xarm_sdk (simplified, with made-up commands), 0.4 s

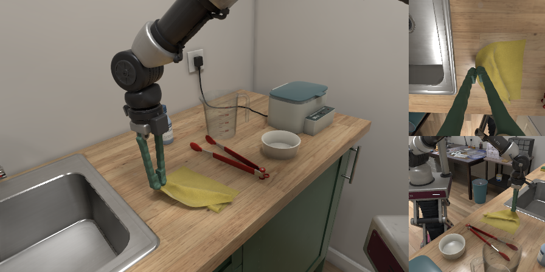R 331 563 59, -2 1 -100, 85 -53 -2, 0. Camera -135 401 422, 88 9 -47, 6 -100 -7
arm.set_servo_cartesian([330.8, 563.3, 58.8, -178.7, 0.2, 57.9])
arm.set_gripper_position(4)

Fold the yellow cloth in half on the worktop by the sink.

arm.set_servo_cartesian([320.0, 563.2, 34.5, -181.4, -0.2, 49.9])
arm.set_gripper_position(0)
